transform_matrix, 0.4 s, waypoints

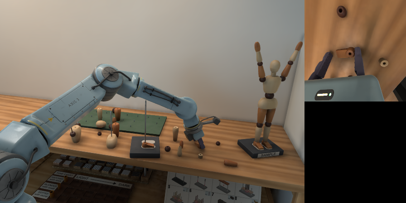R 649 -420 17, 22 -37 -90, -86 -51 0, 60. Camera -297 -430 541, 91 22 -34, 24 -97 2
matrix: 0.462 -0.858 0.224 0.649 -0.772 -0.514 -0.374 -0.420 0.437 0.000 -0.900 0.017; gripper: 0.060

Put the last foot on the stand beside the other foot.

matrix: 0.462 -0.858 0.224 0.649 -0.772 -0.513 -0.375 -0.420 0.437 0.000 -0.900 0.017; gripper: 0.045
